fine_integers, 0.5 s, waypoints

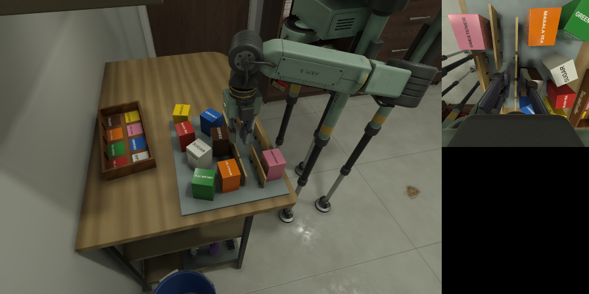R 510 246 921, 0 0 -100, 100 -2 0, 19. Base. Camera 681 686 1410, -17 -64 -75, -97 26 1
50951,24557,92077,-22468,-21917,-16,1938,0,0,0

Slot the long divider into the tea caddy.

51130,23902,85851,-22564,-21819,-16,1935,1,0,1
